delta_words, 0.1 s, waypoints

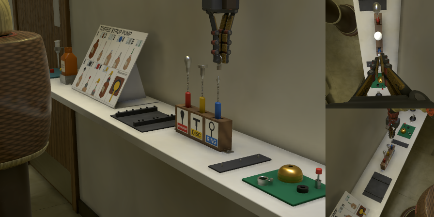R 151 222 1410, -1 100 0, 86 0 51, 4. Camera 482, 0 25 97, 100 1 0

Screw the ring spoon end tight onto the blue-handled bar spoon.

R left 1 down 3 tipaway 0 close 4
